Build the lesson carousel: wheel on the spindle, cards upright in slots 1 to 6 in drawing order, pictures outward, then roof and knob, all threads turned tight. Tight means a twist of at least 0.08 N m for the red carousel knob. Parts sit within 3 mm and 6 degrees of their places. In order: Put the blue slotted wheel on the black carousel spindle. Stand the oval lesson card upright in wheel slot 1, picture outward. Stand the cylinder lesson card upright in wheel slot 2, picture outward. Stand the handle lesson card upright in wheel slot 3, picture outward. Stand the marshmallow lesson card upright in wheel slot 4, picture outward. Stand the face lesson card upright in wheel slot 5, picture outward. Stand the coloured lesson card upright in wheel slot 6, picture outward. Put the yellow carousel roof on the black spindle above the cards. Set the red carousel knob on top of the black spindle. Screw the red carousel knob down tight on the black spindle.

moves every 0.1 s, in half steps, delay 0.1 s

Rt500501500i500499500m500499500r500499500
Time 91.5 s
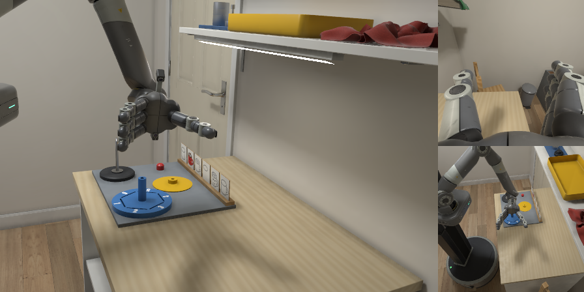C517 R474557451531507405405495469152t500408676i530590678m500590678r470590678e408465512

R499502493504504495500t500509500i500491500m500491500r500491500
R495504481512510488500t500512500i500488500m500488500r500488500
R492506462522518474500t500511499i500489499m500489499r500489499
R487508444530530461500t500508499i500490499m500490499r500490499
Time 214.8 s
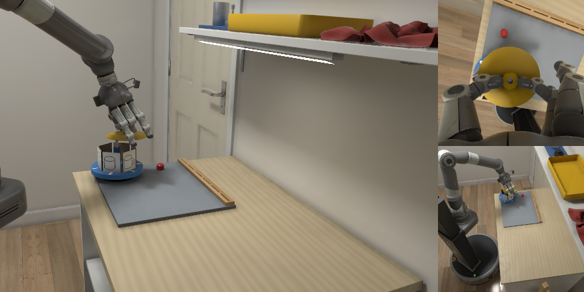C517 R420594575530595513561492421025t500473657i530595677m500522659r470594676e350484494

R457510508
R481508505
R493504501
hold
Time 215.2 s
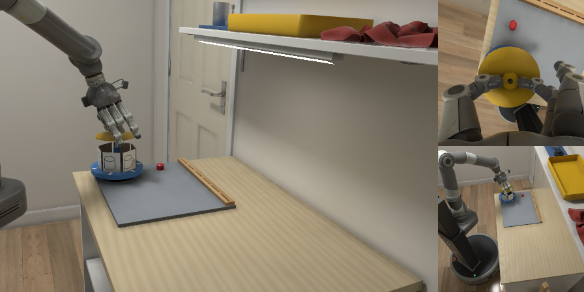C517 R416595576530595513561491421025t500473657i530595677m500522659r470594676e349484493

hold
hold
R501500503502500501500
R505502504506500502500
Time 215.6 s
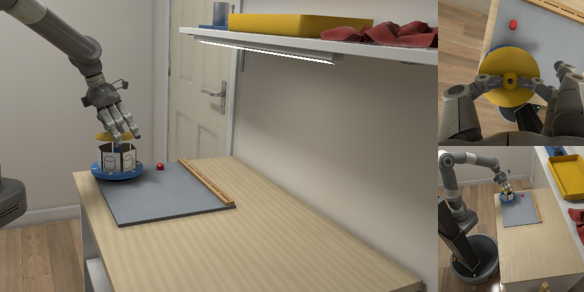C517 R416595577529595514561493421025t500473657i530595677m500522659r470594676e349484493

R505506504505500504500
R503508503
R501508503502500501500
R498510499
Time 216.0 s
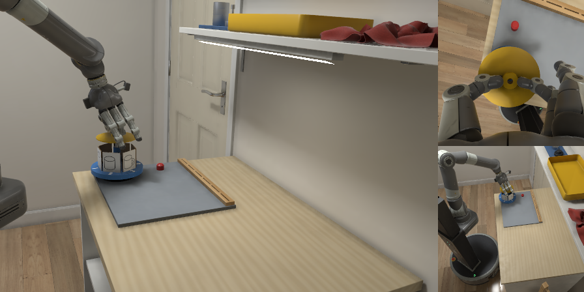C517 R417597577528595516561495421025t500473657i530595677m500522659r470594676e349484494

R499510497
R500510500
R502508501
R500508500
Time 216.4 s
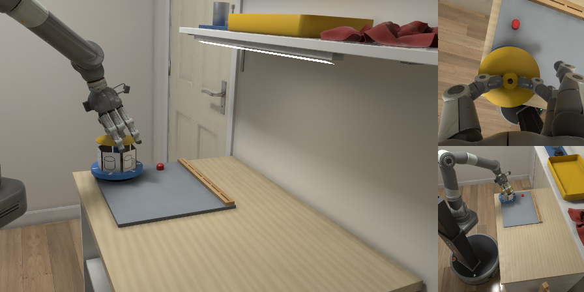C517 R417600577527595516561495421025t500473657i530595677m500522659r470594676e349485496

R500506500
hold
hold
R500510500
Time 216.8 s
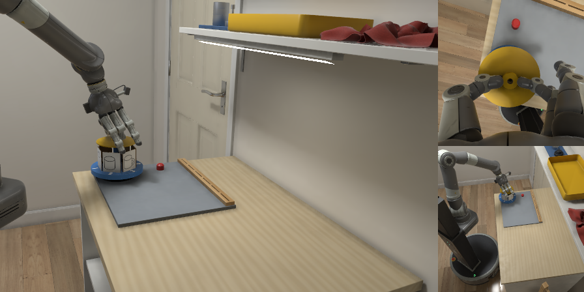C517 R417600577527595516561495421025t500473657i530595677m500522659r470594676e349485496

R500518500
R500520500
R498518499
R500510500
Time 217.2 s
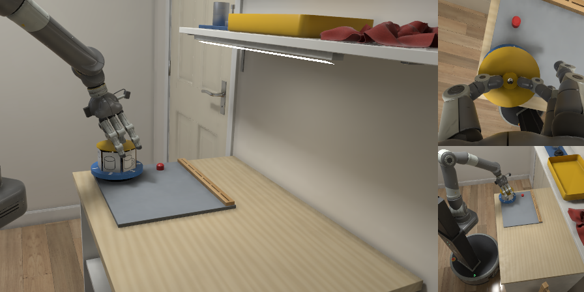C517 R417604577527595516561495421025t500473657i530595677m500522659r470594676e348486500

R500502500
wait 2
R500502500t500504499m500494498
R500498500t500499500m500499500
R500480500499500497500t500498500m500501500
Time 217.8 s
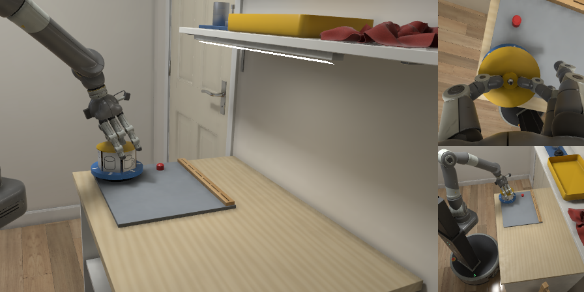C517 R417604577528595516561495421027t500472658i530595677m500523660r470594676e348486500

R506462502t500499500
R527458518497496501500t500499499m500501499
R553466533494492504500t500496500i500510495m500506500r500510495
R568484544491490505500i500517491r500519489e505528580
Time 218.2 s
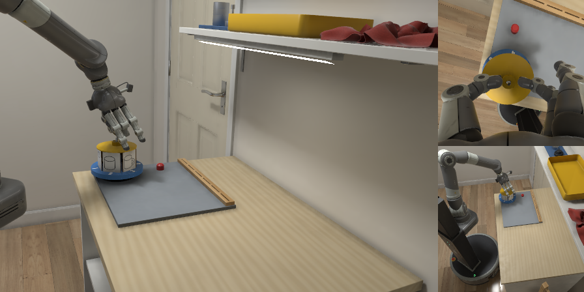C517 R425596582526596514564493424033t500470657i530599674m500526660r470599674e349487502

R573498544492490503500i500517490r500520488e514536589
R577510548494488504500i500516489r500519487e531542589
R583528550493486506500i500514490m500501500r500513490
R577552548491484505500i500511491
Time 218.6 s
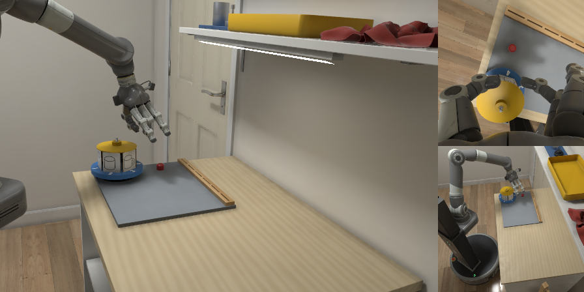C517 R440599591522597510571491430038t500468657i530617663m500529660r470619661e356497523

R563578540491484505500i500507494r500505496
R545586528496488505500
R528578516499492502500
R512562507500496500500
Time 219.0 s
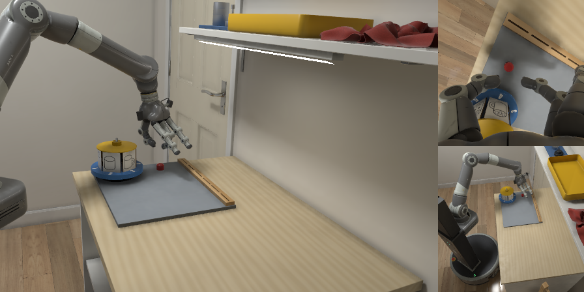C517 R451618598517598506578490438039t500468658i530624657m500529660r470625657e368509538

R503548503
R502532501
R500514500
hold
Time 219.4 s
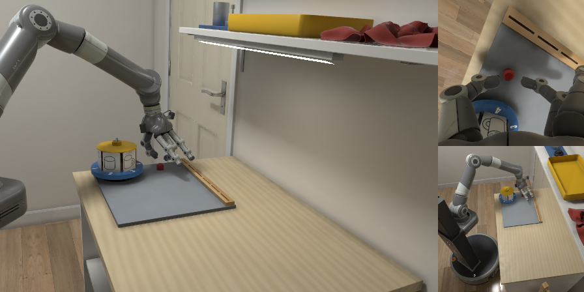C517 R452624598517598506578491438039t500468658i530624657m500529660r470624657e369512540

hold
hold
R501518498
R500536500t500505500m500496500
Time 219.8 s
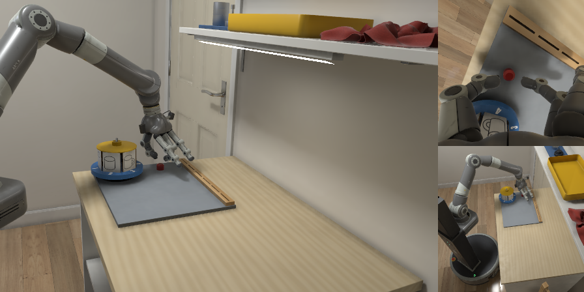C517 R452627598517598506578490438038t500468658i530624657m500529660r470624657e369513541

R500540500t500506500m500495500
R500532500
R498518499m500495500
R500506500t500502500m500495500
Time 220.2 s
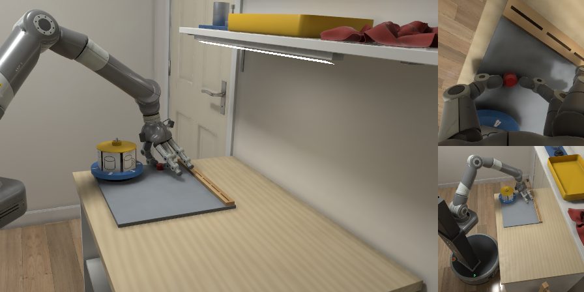C517 R451633598517598506578490438027t500473658i530624657m500523660r470624657e370516543

R500500500t500502500m500495500
Rt500499500m500499500
Rt500500499i500499501m500498499r500499501
Rt500502498i500494505m500495497r500493506
R500498500t500503498i500493506m500494497
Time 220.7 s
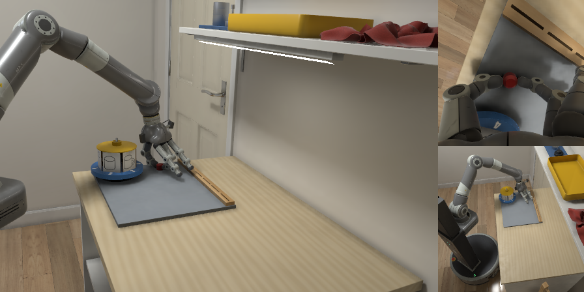C517 R451633598517598507578490438026t500473658i530624658m500522660r470624657e370515543

R500484500t500505499i500492506m500493498r500492506
R496464498i500492506m500494498r500492506
R492440494i500492506r500492506
R485422489i500492505m500494498r500492505
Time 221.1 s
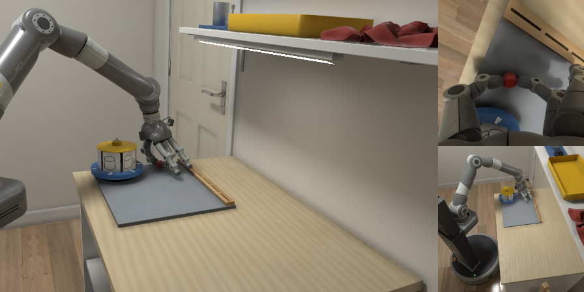C517 R451625598518598507578491438023t500474658i530613666m500520659r470613666e368512540

R476408485i500492505r500492505
R467402480i500492505r500492505
R449414467i500492505r500492505
R430432455i500492505r500492505
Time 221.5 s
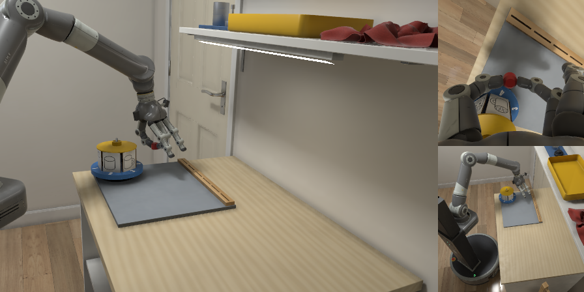C517 R445607594518598507578491438023t500474658i530605671m500520660r470605671e361500528

R417450450
R414462446
R420476448
R432488456
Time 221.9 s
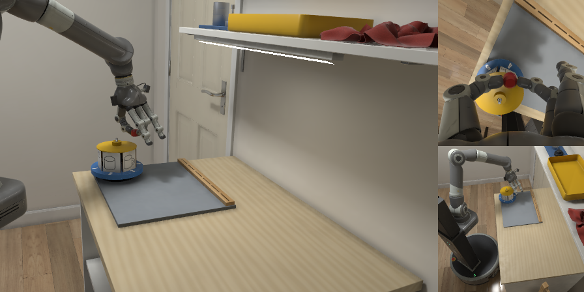C517 R427596583518598508578491438023t500474658i530598675m500520660r470598675e352489509

R452502469
R471510481
R486508492
hold
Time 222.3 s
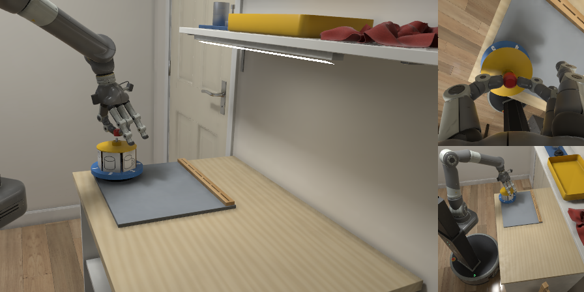C517 R417597577518598507578491438023t500474658i530598675m500520660r470598676e351487501

hold
hold
R501502498499500502500
R501504498500500504500
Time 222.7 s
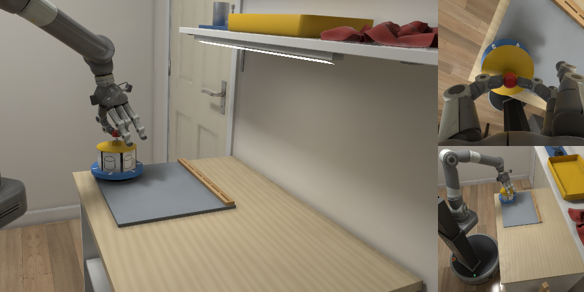C517 R417597577517598507578491438023t500474658i530598675m500520660r470598676e351487502

R500506500502500505500
R500506500
R501506498501500503500
R500508500
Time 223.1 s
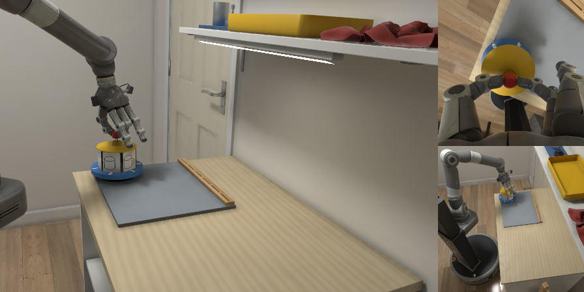C517 R417598577514599507578494438023t500474658i530598675m500520660r470598676e351487503

R500508500
R500508500
R500506500
hold
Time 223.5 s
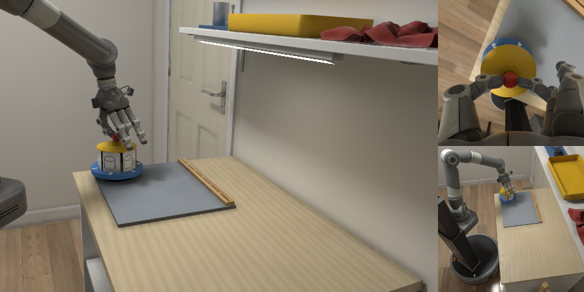C517 R417600577514599508578494438025t500473658i530598675m500521660r470598676e351487504

hold
Rt500502499m500497499
Rt500499500m500499500
Rt500498500m500501500
Rt500497500m500503500
Rt500496500m500504500
Rt500496500m500504500
Rt500498500i500506497m500504500r500506497
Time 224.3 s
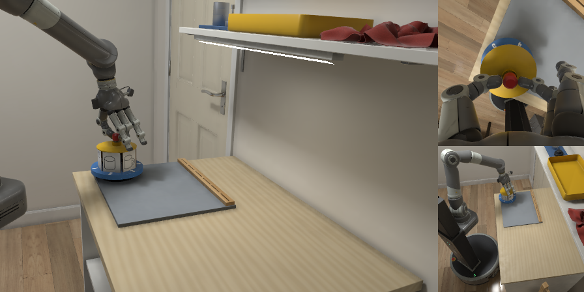C517 R417600577514599508578494438031t500470658i530598675m500525660r470598676e351487504

Ri500515491r500515491
Rt500501500i500515490r500519487
Ri500514491r500517488
R500500500497484501500i500513490r500512490
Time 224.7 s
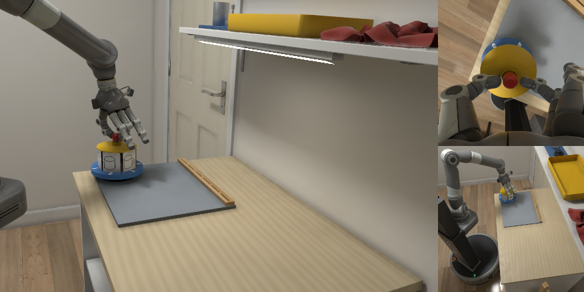C517 R417600577514599508578494438034t500470658i530613666m500527660r470616664e351487504

R500500500491458507500i500511491r500508493
R502498501487442510500r500505496
R504498502486436512500
R502498501489430511500r500501499
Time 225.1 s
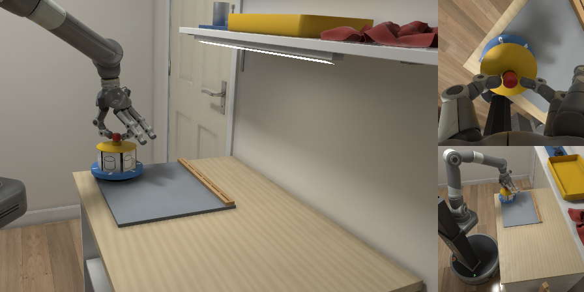C517 R417600577504600502598496481034t500470658i530624658m500527660r470625657e355489507

R502500501492418508500i500501499
R502500501495408507500r500500499
R499500502497402503500
R499500502500400500500r500503497
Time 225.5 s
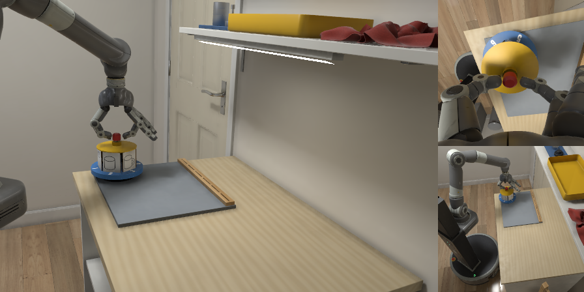C517 R417600577500600500591500542034t500470658i530624657m500527660r470620661e360489508

R499500502500400500500r500503497
R499500502500400500500r500503497
R499500502500400500500r500503497
R498500499500402500500r500506494
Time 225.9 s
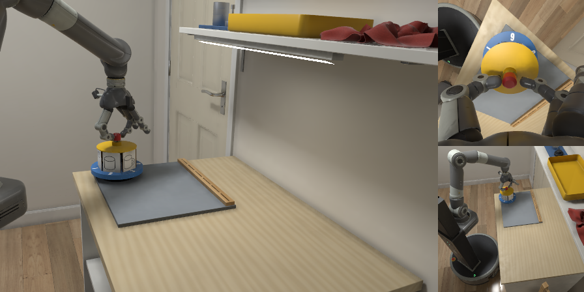C517 R417600578500600500534500594034t500470658i530624657m500527660r470618663e363489506

R498500499500404500500
R497500501500404500500
R498500499500402500500
R498500499500404500500
